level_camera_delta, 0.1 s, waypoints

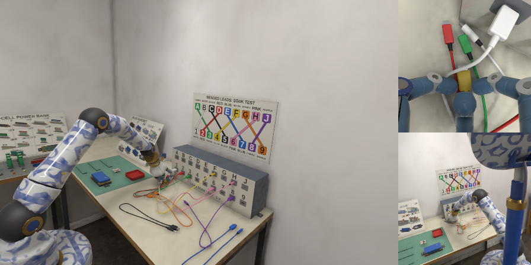R -160 551 1053, 28 87 40, 68 11 -72, 22, tips 0 -18 132, 16 10 132, 17 -10 95. Base. Camera 561, 1 24 97, 100 -6 0

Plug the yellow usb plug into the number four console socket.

R500505500500500500501t500499500i500500500m500500500 B500500500
